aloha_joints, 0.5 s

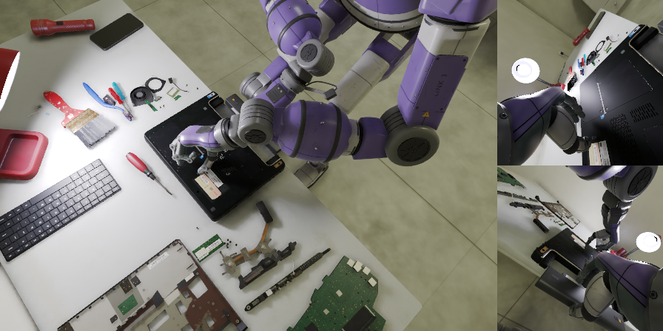R joints 26 15 -72 109 -53 -85 77, 259 17 20, 15 -10 -98, 99 -5 15, 39, tips 14 18 124, 24 71 125, 6 73 125, -10 43 56. L joints 45 22 -45 105 16 -47 -28, 466 5 49, 41 10 -91, -35 93 -6, 36, tips 15 -21 124, 24 -72 125, 7 -72 125, -10 -40 66. Torso joints 228. Base. Camera 655 340 788, -35 -30 -89, -76 65 8
[0.779, 0.390, -0.778, 1.840, 0.271, -0.827, -0.497, 0.37, 0.015, -0.021, 0.124, 0.024, -0.072, 0.125, 0.007, -0.072, 0.125, -0.010, -0.040, 0.066, 0.449, 0.269, -1.264, 1.902, -0.924, -1.477, 1.336, 0.40, 0.014, 0.018, 0.124, 0.024, 0.071, 0.125, 0.006, 0.073, 0.125, -0.010, 0.043, 0.056, 0.228, 0.000, 0.000, 0.000]

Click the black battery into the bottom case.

[0.779, 0.390, -0.778, 1.840, 0.271, -0.828, -0.497, 0.37, 0.015, -0.022, 0.124, 0.025, -0.072, 0.126, 0.007, -0.072, 0.125, -0.010, -0.040, 0.066, 0.442, 0.290, -1.261, 1.949, -0.917, -1.470, 1.331, 0.25, 0.021, 0.062, 0.107, 0.021, 0.054, 0.121, 0.006, 0.054, 0.117, -0.010, 0.043, 0.056, 0.228, 0.000, 0.000, 0.000]
